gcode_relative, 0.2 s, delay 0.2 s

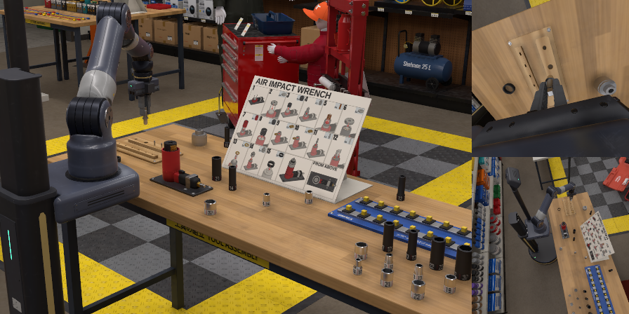R 523 330 142, 0 -1 -100, 100 1 0, 14. Base. Camera -1050 -1661 833, 68 66 -33, 70 -72 0

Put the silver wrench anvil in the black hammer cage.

G91 G1 X-18.1 Y-35.8 Z9.5 A0.0 B0.0 C0.0 S0.0
